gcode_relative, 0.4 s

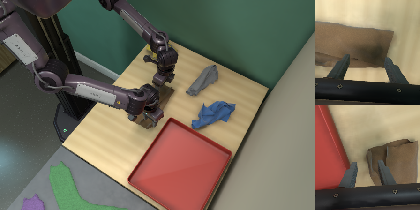R 514 -70 867, 4 0 -100, -98 18 -4, 41. L 463 102 877, -7 -4 -100, 0 100 -3, 71. Base. Camera 799 -510 1957, -24 42 -88, 85 53 2

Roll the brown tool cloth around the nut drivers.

T2 G91 G1 X0.3 Y-3.1 Z-6.5 A0.3 B-0.4 C0.0 S58.6
